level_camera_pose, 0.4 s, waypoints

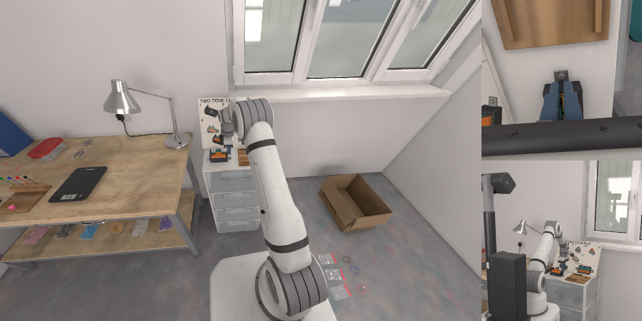R -67 616 698, 0 100 -1, 6 -1 -100, 5. Camera 1551, 0 70 71, 100 0 0
R483654424500600499506499400005

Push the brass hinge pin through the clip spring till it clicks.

R482654424500600499506499400005
